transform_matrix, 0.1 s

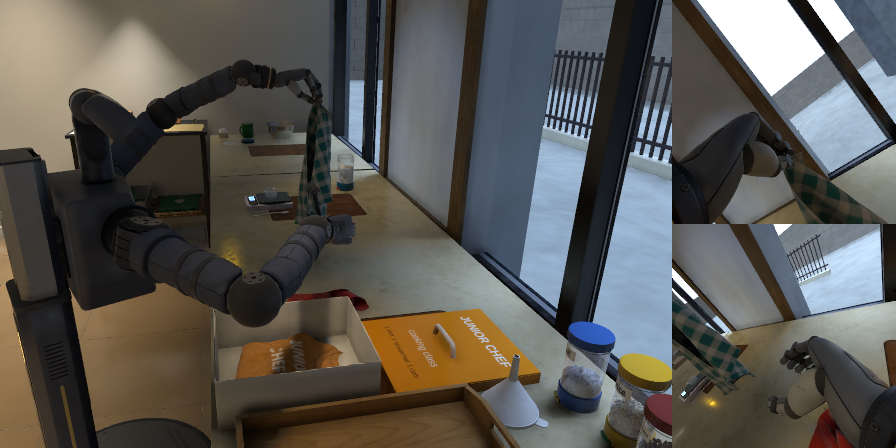R 560 -215 211, 24 87 -42, 96 -26 1, 53, tips 15 13 124, 21 81 125, 4 81 125, -12 81 122, -28 83 109. L 669 -7 512, 59 -32 -74, -66 35 -67, 0, tips 15 -39 125, 21 -50 126, 4 -48 126, -12 -47 122, -28 -49 109. Base. Camera -212 -1257 707, 57 74 -35, 80 -60 1
right matrix: 0.107 0.964 0.242 0.560 0.407 -0.264 0.875 -0.215 0.907 0.005 -0.420 0.211; gripper: 0.053; thumb: 0.015 0.013 0.124; index: 0.021 0.081 0.125; middle: 0.004 0.081 0.125; ring: -0.012 0.081 0.122; little: -0.028 0.083 0.109
left matrix: -0.473 -0.656 0.589 0.669 -0.881 0.350 -0.318 -0.007 0.003 -0.669 -0.743 0.512; gripper: 0.000; thumb: 0.015 -0.039 0.125; index: 0.021 -0.050 0.126; middle: 0.004 -0.048 0.126; ring: -0.012 -0.047 0.122; little: -0.028 -0.049 0.109
base: 0.000 0.000 0.000

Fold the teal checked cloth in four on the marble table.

right matrix: 0.110 0.962 0.250 0.558 0.405 -0.273 0.872 -0.218 0.907 0.005 -0.420 0.210; ring: -0.012 0.082 0.122
left matrix: -0.496 -0.640 0.587 0.668 -0.868 0.362 -0.339 -0.024 0.004 -0.678 -0.735 0.512; thumb: 0.017 -0.057 0.119; index: 0.020 -0.040 0.122; middle: 0.005 -0.043 0.124; little: -0.027 -0.049 0.109
base: 0.000 0.000 0.021
